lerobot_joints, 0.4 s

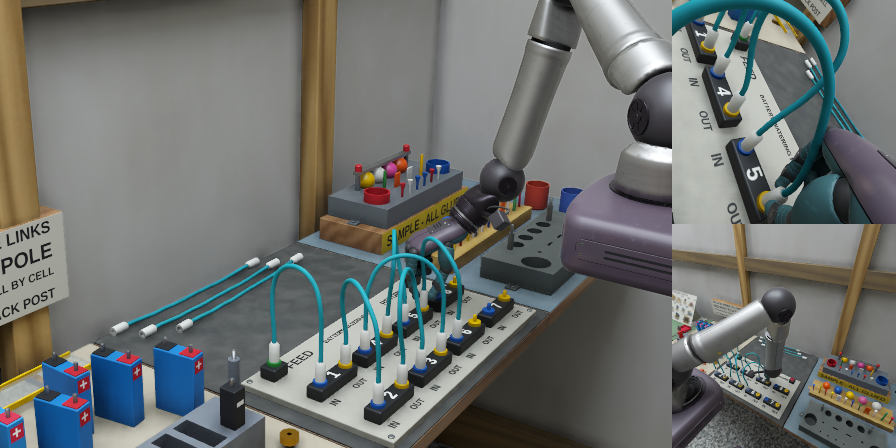R joints 43 64 16 114 -75 -26 -2, 444 -62 67, 5 4 -100, 76 64 6, 4, tips 17 33 124, 16 60 126, 7 45 63, -10 43 56, -22 41 51. Torso joints 887. Base. Camera -197 1218 714, 51 -79 -35, -83 -55 3
{"j1.pos": 43.2, "j2.pos": 64.0, "j3.pos": 16.2, "j4.pos": 114.1, "j5.pos": -74.6, "j6.pos": -25.9, "j7.pos": -2.1, "grip.pos": 4, "thumb_x.pos": 16.8, "thumb_y.pos": 33.2, "thumb_z.pos": 124.4, "index_x.pos": 15.9, "index_y.pos": 59.9, "index_z.pos": 125.5, "middle_x.pos": 6.8, "middle_y.pos": 44.7, "middle_z.pos": 63.2, "ring_x.pos": -10.1, "ring_y.pos": 43.3, "ring_z.pos": 56.4, "little_x.pos": -21.9, "little_y.pos": 41.4, "little_z.pos": 51.4, "t1.pos": 886.7, "forward.pos": 0.0, "left.pos": 0.0, "turn_left.pos": 0.0}

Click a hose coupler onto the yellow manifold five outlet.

{"j1.pos": 41.9, "j2.pos": 60.2, "j3.pos": 12.8, "j4.pos": 118.6, "j5.pos": -57.5, "j6.pos": -36.3, "j7.pos": -20.6, "grip.pos": 12, "thumb_x.pos": 17.2, "thumb_y.pos": 27.8, "thumb_z.pos": 123.9, "index_x.pos": 15.7, "index_y.pos": 65.4, "index_z.pos": 124.8, "middle_x.pos": 6.8, "middle_y.pos": 44.7, "middle_z.pos": 62.2, "ring_x.pos": -10.1, "ring_y.pos": 43.3, "ring_z.pos": 55.4, "little_x.pos": -22.2, "little_y.pos": 43.0, "little_z.pos": 50.9, "t1.pos": 886.8, "forward.pos": 0.1, "left.pos": 0.0, "turn_left.pos": 0.0}
